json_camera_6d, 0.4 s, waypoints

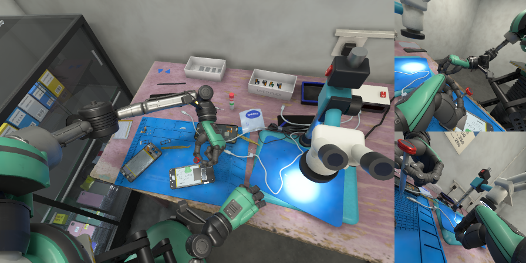R 159 183 625, 61 6 79, 46 -84 -29, 0, tips 13 40 123, 22 48 125, 4 50 125, -12 51 122, -28 53 109. L 12 103 659, -40 89 21, -72 -45 54, 0, tips 18 -38 105, 19 -54 107, 7 -45 63, -10 -43 56, -22 -41 51. Camera 694, -15 -52 -84
{"right": {"position": [0.159, 0.183, 0.625], "rotation": [-0.648, -0.544, 0.534, 0.462, -0.837, -0.293], "gripper": 0.000, "thumb": [0.013, 0.040, 0.123], "index": [0.022, 0.048, 0.125], "middle": [0.004, 0.050, 0.125], "ring": [-0.012, 0.051, 0.122], "little": [-0.028, 0.053, 0.109]}, "left": {"position": [0.012, 0.103, 0.659], "rotation": [-0.573, -0.064, -0.817, -0.716, -0.448, 0.536], "gripper": 0.000, "thumb": [0.018, -0.038, 0.105], "index": [0.019, -0.054, 0.107], "middle": [0.007, -0.045, 0.063], "ring": [-0.010, -0.043, 0.056], "little": [-0.022, -0.041, 0.051]}}

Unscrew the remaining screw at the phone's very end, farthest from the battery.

{"right": {"position": [0.159, 0.183, 0.625], "rotation": [-0.648, -0.544, 0.534, 0.462, -0.837, -0.293], "gripper": 0.000, "thumb": [0.015, 0.042, 0.123], "index": [0.022, 0.050, 0.125], "middle": [0.004, 0.050, 0.125], "ring": [-0.012, 0.051, 0.122], "little": [-0.028, 0.053, 0.109]}, "left": {"position": [0.023, 0.113, 0.637], "rotation": [-0.361, -0.250, -0.899, -0.821, -0.372, 0.433], "gripper": 0.000, "thumb": [0.021, -0.053, 0.096], "index": [0.022, -0.040, 0.098], "middle": [0.007, -0.045, 0.063], "ring": [-0.011, -0.043, 0.056], "little": [-0.021, -0.041, 0.052]}}
